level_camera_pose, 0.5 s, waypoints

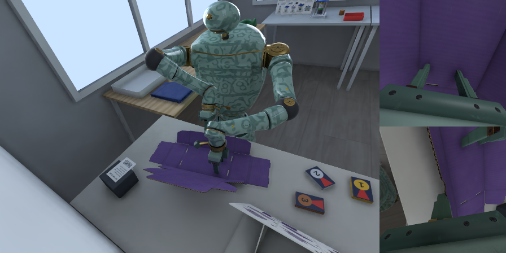R -17 676 716, -18 89 -42, -34 -45 -82, 0. L 24 713 536, 0 100 -1, 41 0 91, 59. Base. Camera 1508, -10 65 75, 99 15 0
R496669429482589458466455418000 L506678384500600499541500591059 B500500500

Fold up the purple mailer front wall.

R489670413475577442470436429000 L506680384500600499541500591060
